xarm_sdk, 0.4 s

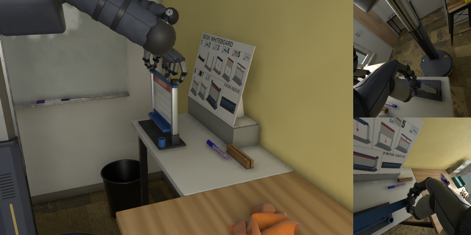R 478 -91 262, 0 0 -100, 67 -74 0, 18, tips 15 30 124, 25 64 125, 6 64 124, -10 43 56, -22 41 51. L 489 165 263, 0 0 -100, 87 49 0, 19, tips 16 -31 124, 24 -64 125, 6 -64 124, -10 -43 56, -22 -42 51. Camera 19 -1165 571, 37 85 -36, 92 -40 0
right.set_servo_cartesian([477.5, -91.3, 262.2, -180.0, -0.4, 42.4])
right.set_gripper_position(163)
right.move_thumb(14.7, 30.2, 123.7)
right.move_index(24.5, 63.6, 124.8)
right.move_middle(5.8, 63.8, 124.4)
right.move_ring(-10.1, 43.1, 55.5)
right.move_little(-21.9, 41.4, 51.1)
left.set_servo_cartesian([489.2, 164.7, 263.1, 179.9, -0.2, 119.3])
left.set_gripper_position(166)
left.move_thumb(15.8, -30.5, 123.7)
left.move_index(23.8, -64.3, 124.9)
left.move_middle(5.5, -64.2, 124.5)
left.move_ring(-10.4, -43.4, 55.8)
left.move_little(-22.4, -42.3, 50.7)

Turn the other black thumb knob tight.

right.set_servo_cartesian([478.1, -92.0, 262.0, -180.0, -0.2, 37.2])
right.set_gripper_position(34)
right.move_thumb(19.2, 58.1, 112.6)
right.move_index(21.7, 48.8, 119.7)
right.move_middle(5.3, 52.3, 119.2)
right.move_ring(-10.4, 42.6, 55.6)
right.move_little(-21.5, 41.4, 51.1)
left.set_servo_cartesian([489.1, 165.0, 263.7, 180.0, -0.1, 119.1])
left.set_gripper_position(35)
left.move_thumb(15.8, -57.5, 112.8)
left.move_index(22.0, -50.7, 120.5)
left.move_middle(5.9, -53.0, 120.0)
left.move_ring(-10.7, -42.8, 55.6)
left.move_little(-21.8, -41.9, 50.6)
